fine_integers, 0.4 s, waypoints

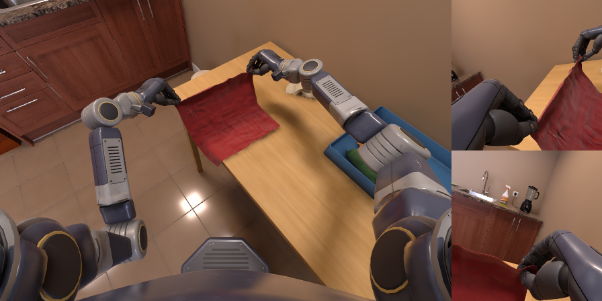R 735 -96 1017, 30 53 -79, 79 33 52, 0, tips 14 48 121, 22 55 125, 4 54 125, -13 49 121, -27 51 109. L 566 164 1039, 32 -44 -84, -89 16 -42, 0, tips 18 -44 125, 22 -53 126, 5 -43 124, -13 -47 122, -28 -49 110. Base. Head 0 60. Camera 101 -1 1521, 50 0 -87, 0 -100 0
73492,-9573,101707,-15002,-25544,-10060,0,1395,4771,12121,2161,5492,12534,404,5410,12465,-1269,4869,12133,-2719,5079,10921,56569,16385,103874,18247,-23829,8797,0,1802,-4402,12460,2205,-5280,12640,494,-4280,12360,-1266,-4713,12157,-2788,-4924,10958,0,0,0,0,10449

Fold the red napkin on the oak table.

74548,-8929,99754,-15438,-25604,-10122,0,1795,6495,11236,1988,3958,11861,431,4842,12183,-1270,4862,12133,-2724,5073,10922,57461,17081,102007,18933,-23660,8745,0,1871,-7244,11046,1957,-3317,11793,462,-3881,12111,-1266,-4793,12159,-2775,-4970,10956,-4,-2,1,-6,10446
